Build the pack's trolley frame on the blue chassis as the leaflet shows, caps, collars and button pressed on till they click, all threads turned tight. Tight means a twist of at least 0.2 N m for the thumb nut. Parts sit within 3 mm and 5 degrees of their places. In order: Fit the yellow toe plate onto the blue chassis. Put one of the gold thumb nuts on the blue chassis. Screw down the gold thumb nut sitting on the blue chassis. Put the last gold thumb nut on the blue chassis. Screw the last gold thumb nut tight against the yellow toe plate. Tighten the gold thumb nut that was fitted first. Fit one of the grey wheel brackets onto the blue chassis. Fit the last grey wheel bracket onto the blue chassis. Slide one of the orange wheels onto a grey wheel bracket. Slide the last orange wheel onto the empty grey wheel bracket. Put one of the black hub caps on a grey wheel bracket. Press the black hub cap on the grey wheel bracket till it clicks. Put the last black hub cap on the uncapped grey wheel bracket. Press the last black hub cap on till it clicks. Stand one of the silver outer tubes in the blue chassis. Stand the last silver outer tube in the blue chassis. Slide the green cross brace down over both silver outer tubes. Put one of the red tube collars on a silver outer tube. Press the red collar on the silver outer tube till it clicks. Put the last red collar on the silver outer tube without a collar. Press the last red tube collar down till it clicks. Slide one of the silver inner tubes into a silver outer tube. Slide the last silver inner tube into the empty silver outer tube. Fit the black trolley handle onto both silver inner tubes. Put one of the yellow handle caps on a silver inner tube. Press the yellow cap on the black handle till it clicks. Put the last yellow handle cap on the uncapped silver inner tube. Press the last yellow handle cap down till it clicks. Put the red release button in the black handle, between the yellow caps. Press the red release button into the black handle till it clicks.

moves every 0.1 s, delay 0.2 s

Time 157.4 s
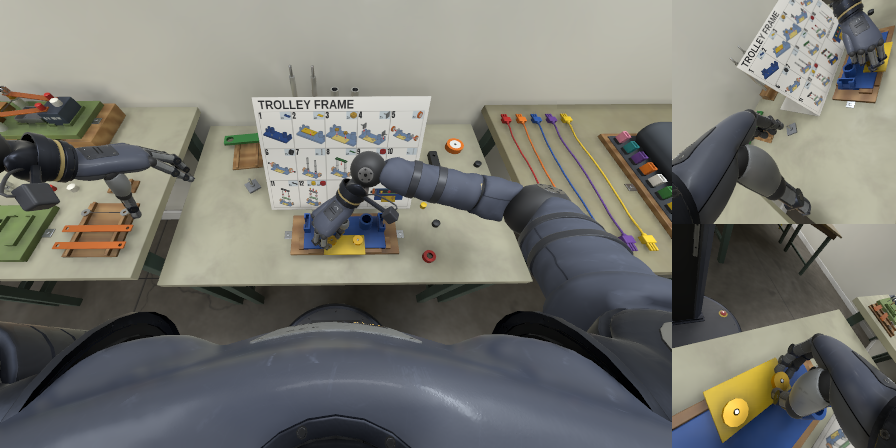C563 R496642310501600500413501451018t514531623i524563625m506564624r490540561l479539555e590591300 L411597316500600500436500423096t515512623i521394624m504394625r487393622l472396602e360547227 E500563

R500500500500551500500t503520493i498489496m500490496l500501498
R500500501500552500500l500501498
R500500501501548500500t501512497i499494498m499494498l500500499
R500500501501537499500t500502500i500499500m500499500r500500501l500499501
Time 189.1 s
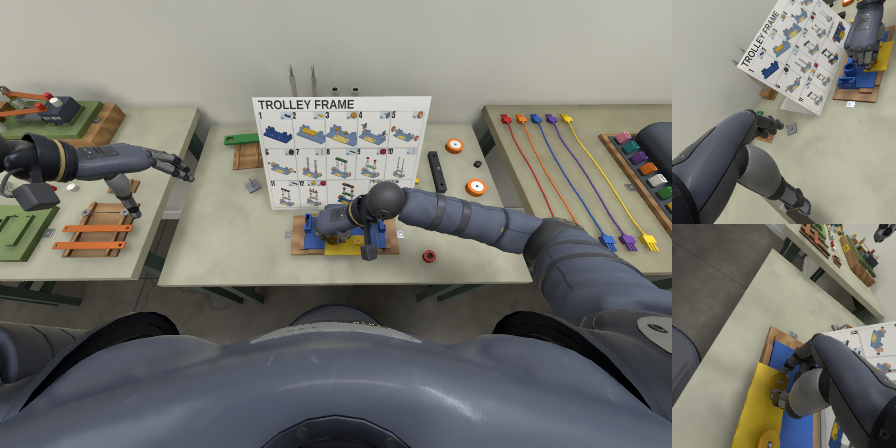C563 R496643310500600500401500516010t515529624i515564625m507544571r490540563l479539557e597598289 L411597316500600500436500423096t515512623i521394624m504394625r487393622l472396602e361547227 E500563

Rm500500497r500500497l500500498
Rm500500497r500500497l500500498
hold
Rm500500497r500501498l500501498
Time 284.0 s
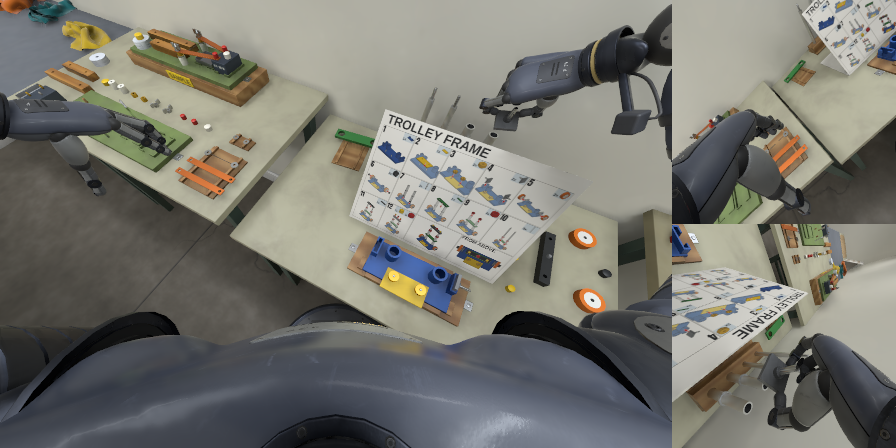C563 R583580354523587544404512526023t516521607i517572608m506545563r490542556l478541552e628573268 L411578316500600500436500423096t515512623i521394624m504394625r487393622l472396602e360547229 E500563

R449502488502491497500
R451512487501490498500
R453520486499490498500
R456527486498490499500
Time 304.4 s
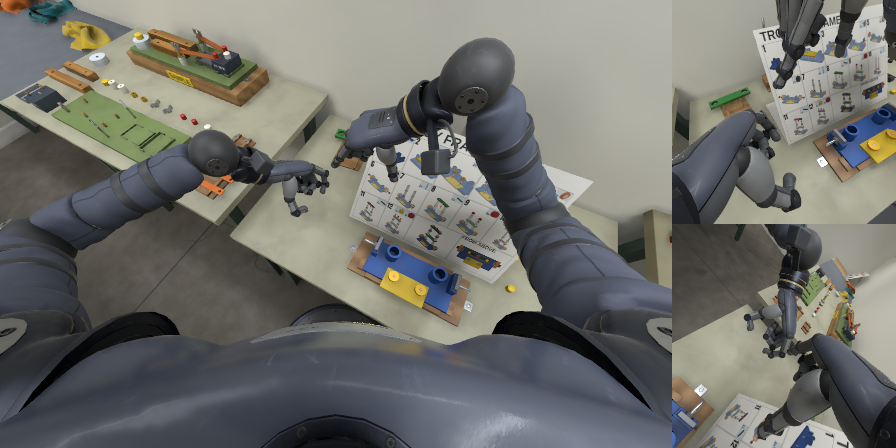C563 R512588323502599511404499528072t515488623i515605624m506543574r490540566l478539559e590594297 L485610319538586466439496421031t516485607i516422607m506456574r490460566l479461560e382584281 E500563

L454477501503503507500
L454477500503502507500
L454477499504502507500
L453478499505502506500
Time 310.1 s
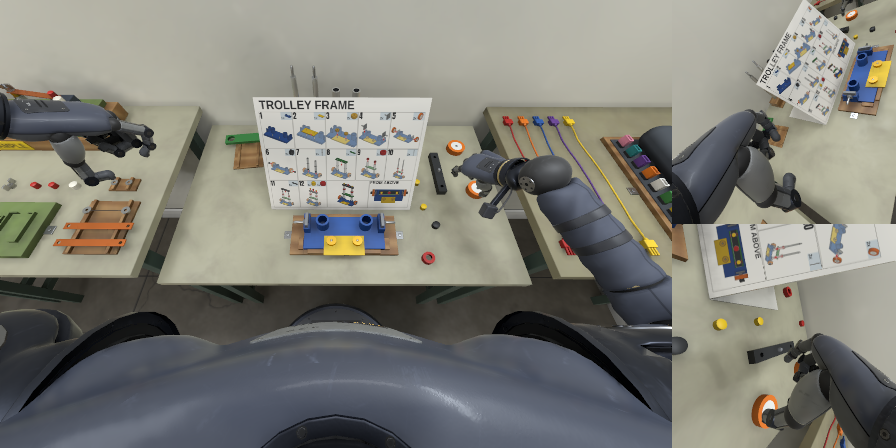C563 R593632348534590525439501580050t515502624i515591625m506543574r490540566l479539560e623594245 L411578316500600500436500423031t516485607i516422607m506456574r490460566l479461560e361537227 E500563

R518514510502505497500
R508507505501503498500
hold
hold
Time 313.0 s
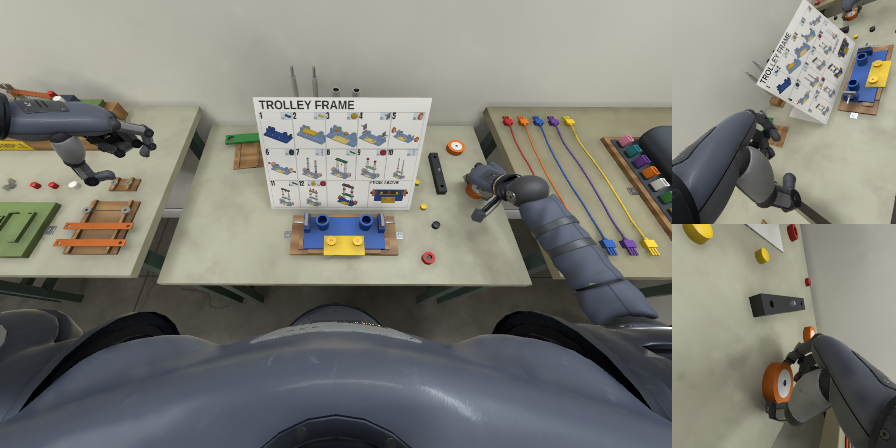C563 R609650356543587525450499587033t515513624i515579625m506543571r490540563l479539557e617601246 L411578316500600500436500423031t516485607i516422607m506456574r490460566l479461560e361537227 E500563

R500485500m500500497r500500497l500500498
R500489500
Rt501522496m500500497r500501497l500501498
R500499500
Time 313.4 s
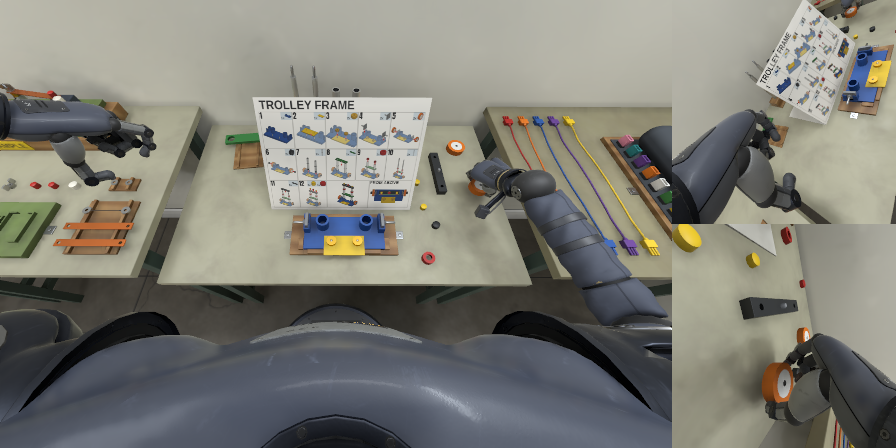C563 R609645356543587525450499587033t515513625i515578625m506544568r490540560l479540554e619599247 L411578316500600500436500423031t516485607i516422607m506456574r490460566l479461560e361537227 E500563

Rm500500497l500501498
hold
R495498497499501504500m500501498r499501499l500501499
R487493493497502510500
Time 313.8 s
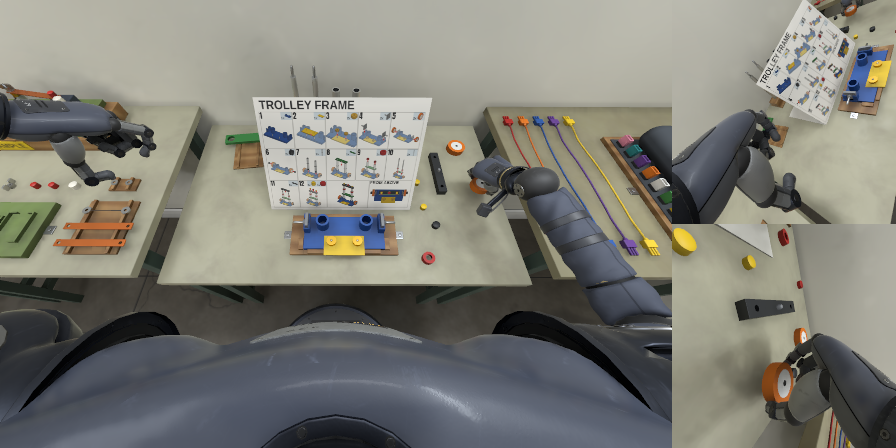C563 R609643356543587525450499587033t515513625i515579625m506544564r490541557l479541552e619599247 L411578316500600500436500423031t516485607i516422607m506456574r490460566l479461560e361537227 E500563

R481490490496504514500
R478490489496505516500m500501500r500502499
R477491488495504517500
R478492488495504517500
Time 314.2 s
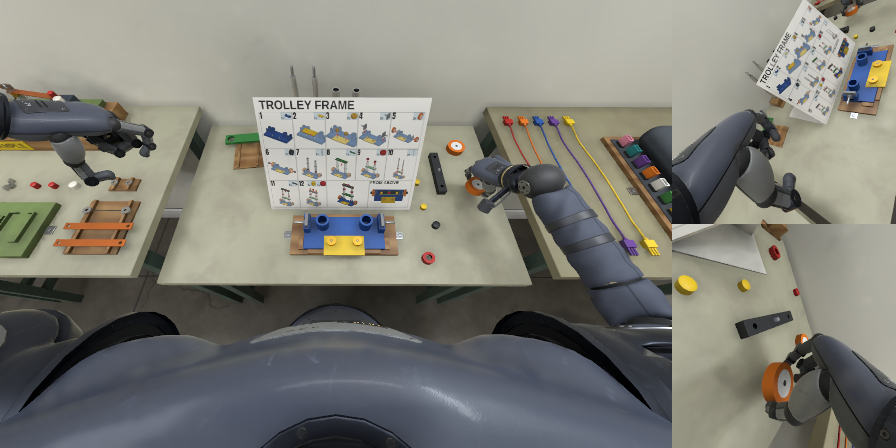C563 R602641353530593520454496589033t515513625i515579625m506545563r490542556l478542551e620598246 L411578316500600500436500423031t516485607i516422607m506456574r490460566l479461560e361537227 E500563

R478493488496504517500
R478494488496504517500e496507492
R478495487496504518500
R478496488497504518500
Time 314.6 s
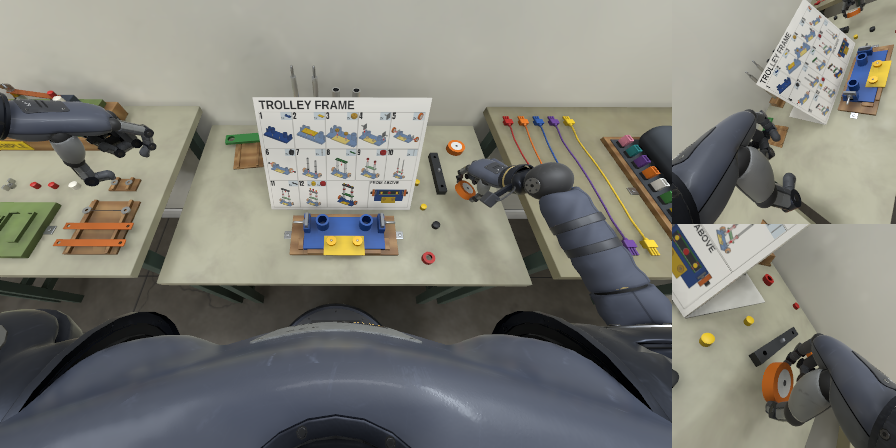C563 R593638348509599513461491592034t515513625i515579625m506545563r490543556l478542551e620599244 L411578316500600500436500423031t516485607i516422607m506456574r490460566l479461560e361537227 E500563

R478497488497503517500
R478499487497503517500
R478500487498503518500
R478501487498503518500
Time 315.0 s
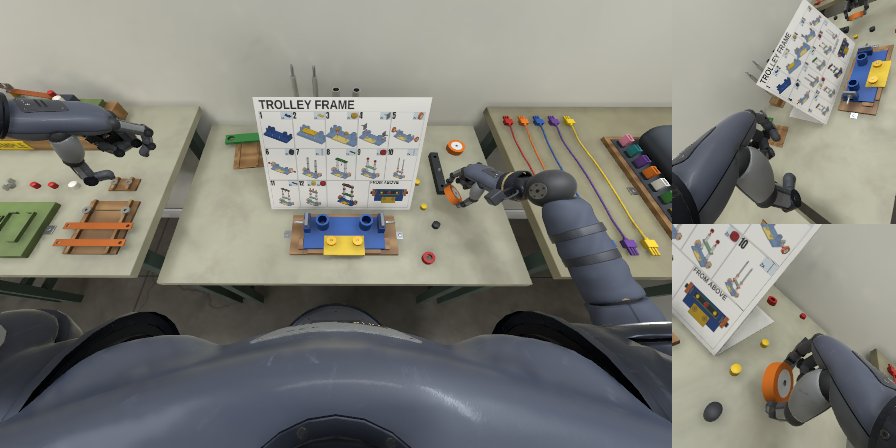C563 R581636342480598508470486594034t515513625i515579625m506545563r490543556l478542551e617602239 L411578316500600500436500423031t516485607i516422607m506456574r490460566l479461560e361537227 E500563

R478501487498503518500
R478502487499503518500
R477504487500503518500
R477505486500503518500
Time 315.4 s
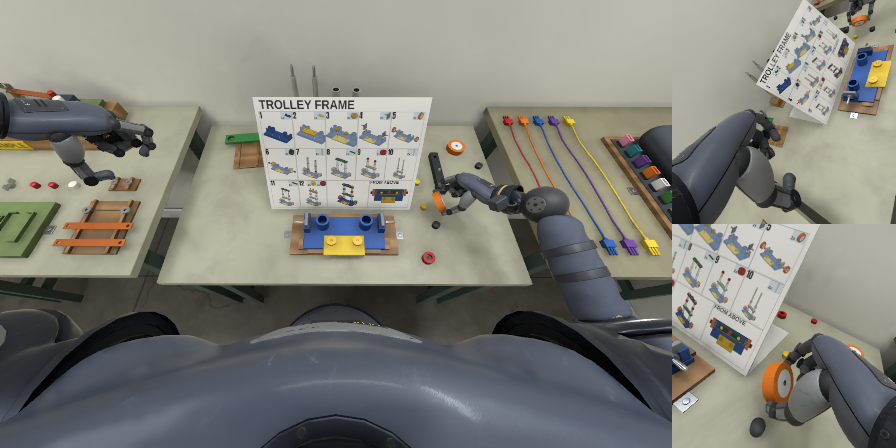C563 R570636336455589507479482596034t515513624i515579625m506545563r490543556l478542551e613606233 L411578316500600500436500423031t516485607i516422607m506456574r490460566l479461560e361537227 E500563

R477506486500502518500
R476507486500502518500
R476508486500502518500
R476509486501502518500
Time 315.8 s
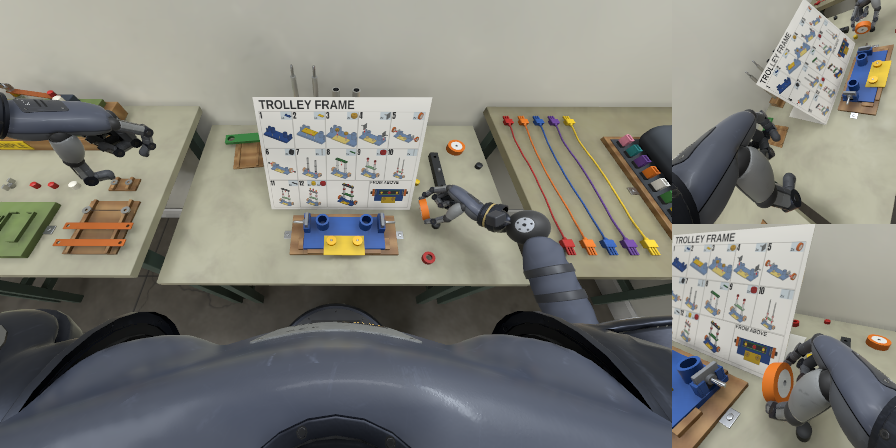C563 R559638330433574509488478597034t515513624i515579625m506545563r490543556l478542551e605612225 L411578316500600500436500423031t516485607i516422607m506456574r490460566l479461560e361537227 E500563

R477510487501502517500
R479509488501502515500
R485507492501502511500
hold
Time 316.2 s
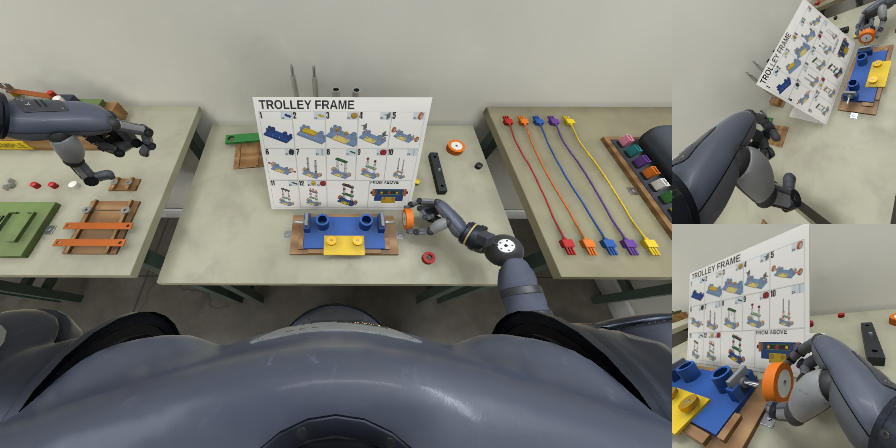C563 R548641324416554512498474597034t515513624i515579625m506545563r490543556l478542551e594618217 L411578316500600500436500423031t516485607i516422607m506456574r490460566l479461560e361537227 E500563

hold
hold
R500500500
hold
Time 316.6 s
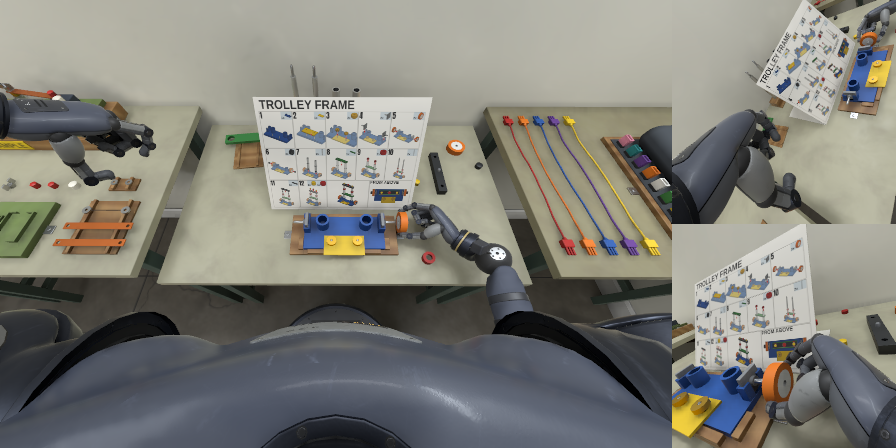C563 R545642323413548514501474596034t515513624i515579625m506545563r490543556l478542551e588620215 L411578316500600500436500423031t516485607i516422607m506456574r490460566l479461560e361537227 E500563

R498500500
R496500500
hold
R498500500
R496500500
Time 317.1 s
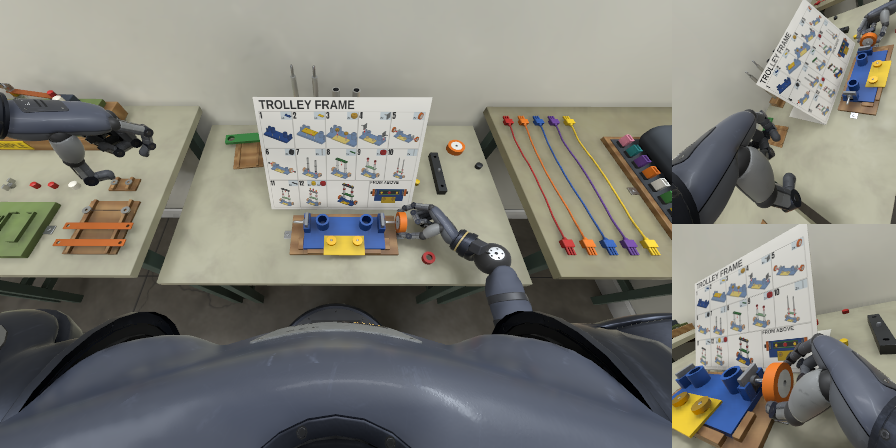C563 R544642323413548514501474597034t515513624i515579625m506545563r490543556l478542551e587620215 L411578316500600500436500423031t516485607i516422607m506456574r490460566l479461560e361537227 E500563

R495500500
R494499500
R494499500
R495500500
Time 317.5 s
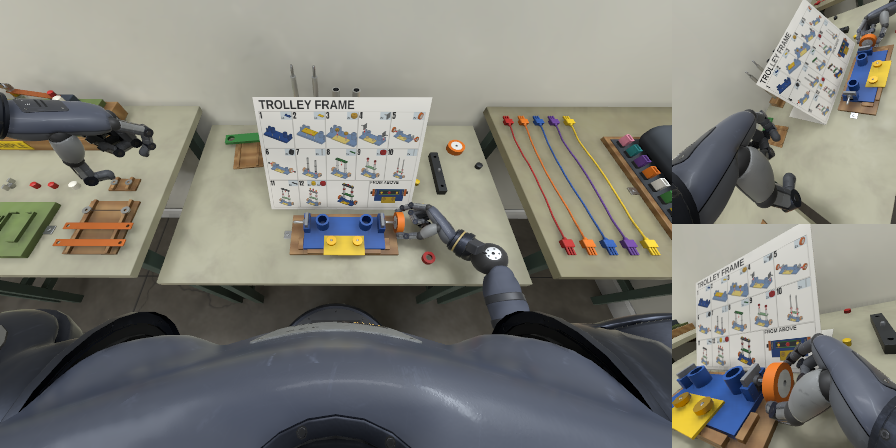C563 R543642323413548514501474597034t515513624i515579625m506545563r490543556l478542551e587620215 L411578316500600500436500423031t516485607i516422607m506456574r490460566l479461560e361537227 E500563

R495500500
R494500500
R494500500t500521496
R494500500
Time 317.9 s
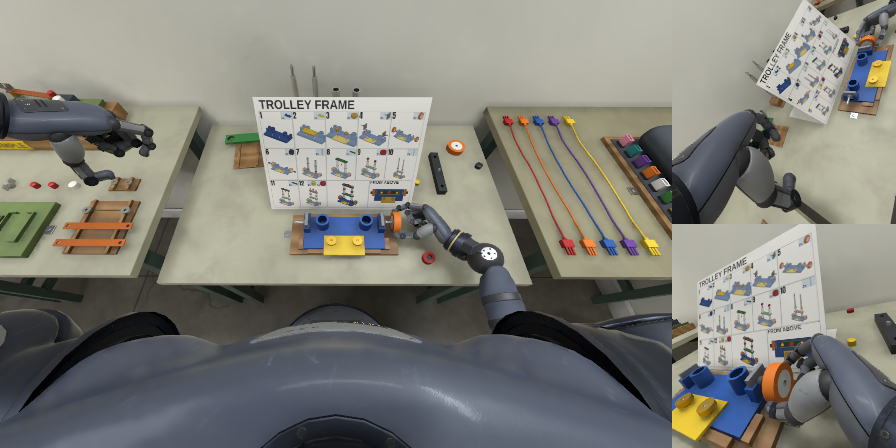C563 R540642323413548514501474596034t515513624i515579625m506545563r490543556l478542551e586621215 L411578316500600500436500423031t516485607i516422607m506456574r490460566l479461560e361537227 E500563

R494500500
R495500500
R495500500
R495500499
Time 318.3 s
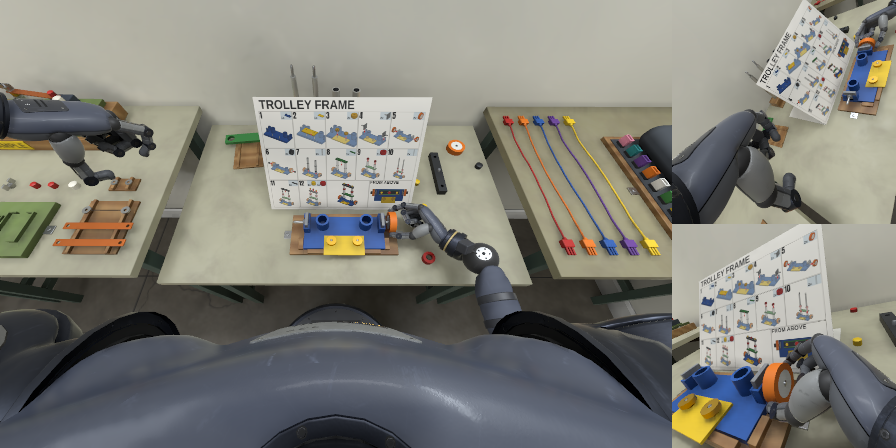C563 R538642323413548514501474597034t513513624i515578625m506545563r490543556l478542551e585621215 L411578316500600500436500423031t516485607i516422607m506456574r490460566l479461560e361537227 E500563

hold
R499500500
hold
Rt503521497
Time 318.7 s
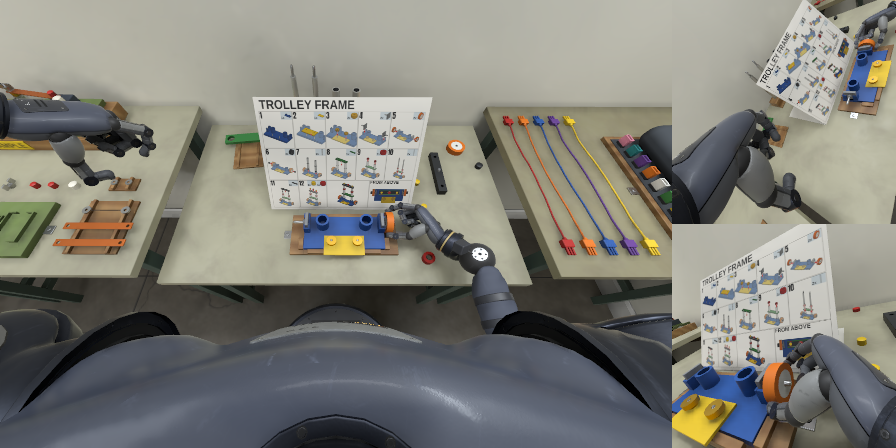C563 R536642323413548514501474596034t513513624i515579625m506545563r490543556l478542551e584621215 L411578316500600500436500423031t516485607i516422607m506456574r490460566l479461560e361537227 E500563

Rt502514498i502486498
Rt500503500i500497500
Rt500499500i500501500
R500500500499500500500t500498500i500502500
Rt500497500i500503500
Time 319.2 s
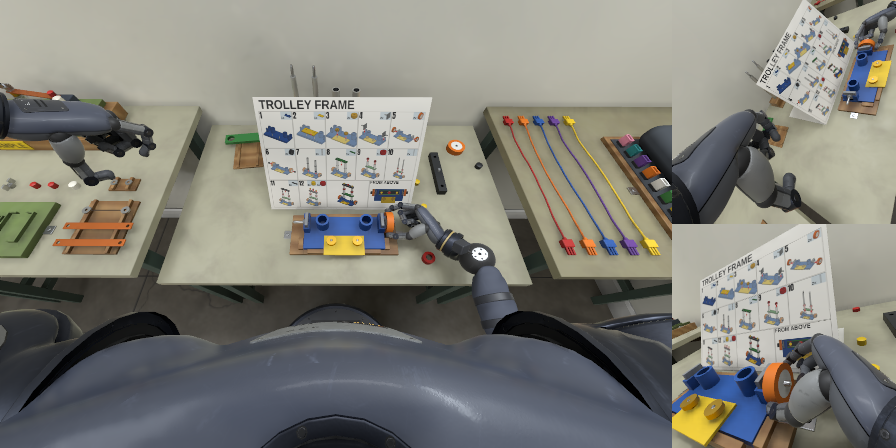C563 R536642323413548514501474597035t514512624i515579626m506545563r490543556l478542551e584621215 L411578316500600500436500423031t516485607i516422607m506456574r490460566l479461560e361537227 E500563

Rt500495500i500505500m500500501r500499501l500500501
R502497500t501492500i500509500m500499505r500498504l501498503
R508491499t501495500i500507500m500498507r500499503l501498505
R514485497m500498508r500499507l500499503
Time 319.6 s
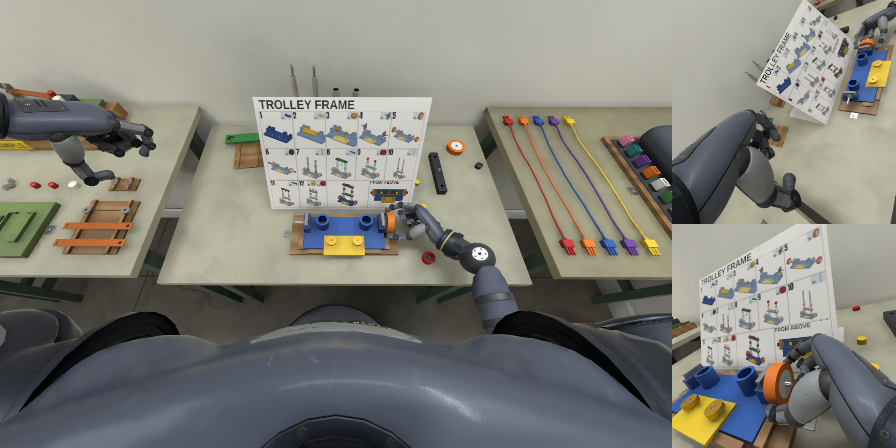C563 R536642323413548513501475597040t514509624i515583626m506545563r490543556l478542551e585621215 L411578316500600500436500423031t516485607i516422607m506456574r490460566l479461560e361537227 E500563

R515484497501500500500m500500506r500499505l500500502
R513486498m500500504r500500504l500500502
R507492499r500500502
R502497500500499500500m500500502r500500502l500500502
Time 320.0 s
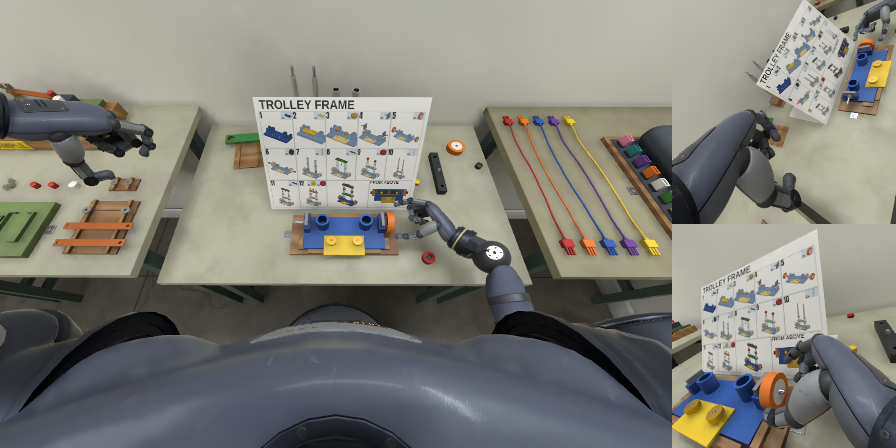C563 R541636322413548514501474596048t515504624i515589626m506543572r490541563l478540556e588619214 L411578316500600500436500423031t516485607i516422607m506456574r490460566l479461560e361537227 E500563

Rm500500501l500500502
hold
Li500499501
Rl501500501 Lt501502505i499495507
